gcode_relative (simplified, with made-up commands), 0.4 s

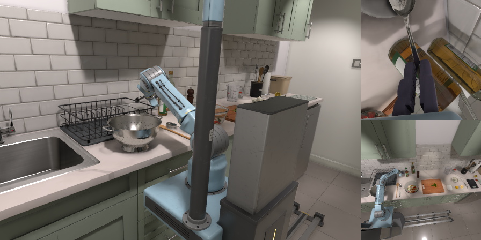R 768 -288 998, 37 -62 -70, 81 -15 56, 7. Base. Camera -441 653 1351, 68 -67 -29, -69 -72 5

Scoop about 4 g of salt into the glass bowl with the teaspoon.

G91 G1 X-0.4 Y-0.1 Z0.3 A0.2 B-0.3 C2.8 S0.3
